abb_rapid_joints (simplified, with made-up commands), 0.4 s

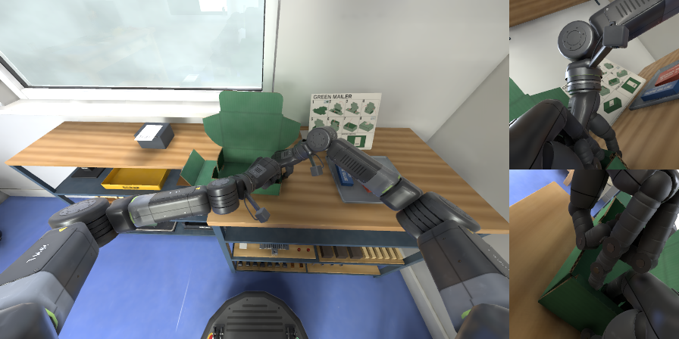R joints 66 32 -59 84 85 -69 -46, 540 -92 24, 10 -1 -99, 11 99 0, 11, tips 15 36 122, 20 61 124, 4 62 124, -13 62 121, -29 62 109. L joints 64 30 -80 115 2 -42 63, 490 -75 85, 44 -42 -79, -56 55 -61, 0, tips 21 -44 80, 17 -50 125, 6 -44 74, -10 -40 66, -23 -38 60. Torso joints 233. Base. Head 0 42. Camera 122 0 520, 68 0 -73, 0 -100 0
T_ROB_R: MoveAbsJ [66.0,32.5,-59.5,84.0,84.7,-68.6,-45.5], v10, fine, tool0;
T_ROB_R: g_MoveTo 10.6;
T_ROB_R: Set_thumb [15.0,35.7,122.1];
T_ROB_R: Set_index [19.9,61.0,124.4];
T_ROB_R: Set_middle [3.9,61.6,123.6];
T_ROB_R: Set_ring [-13.0,62.3,121.3];
T_ROB_R: Set_little [-28.7,62.1,109.3];
T_ROB_L: MoveAbsJ [64.0,30.2,-80.0,114.5,2.4,-41.6,63.3], v10, fine, tool0;
T_ROB_L: g_MoveTo 0.0;
T_ROB_L: Set_thumb [21.2,-44.4,80.5];
T_ROB_L: Set_index [16.8,-49.5,124.9];
T_ROB_L: Set_middle [5.9,-43.8,74.5];
T_ROB_L: Set_ring [-9.6,-40.4,66.4];
T_ROB_L: Set_little [-22.6,-38.5,60.2];
Set_torso [232.8];
Set_base [0.0,0.0,0.0];
Set_head [0.1,41.7];

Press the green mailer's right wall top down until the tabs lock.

T_ROB_R: MoveAbsJ [66.1,32.4,-59.5,84.0,84.7,-68.6,-45.5], v10, fine, tool0;
T_ROB_R: g_MoveTo 7.1;
T_ROB_R: Set_thumb [15.0,39.8,120.1];
T_ROB_R: Set_index [19.9,61.1,124.4];
T_ROB_R: Set_middle [3.9,60.8,123.6];
T_ROB_R: Set_ring [-13.1,61.9,121.4];
T_ROB_R: Set_little [-28.7,61.4,109.2];
T_ROB_L: MoveAbsJ [65.2,30.1,-80.5,114.6,5.0,-43.1,62.6], v20, fine, tool0;
T_ROB_L: Set_thumb [21.0,-44.9,80.7];
T_ROB_L: Set_index [20.8,-32.5,116.9];
T_ROB_L: Set_middle [5.8,-43.8,75.1];
T_ROB_L: Set_ring [-9.7,-39.8,67.2];
T_ROB_L: Set_little [-22.0,-37.6,60.9];
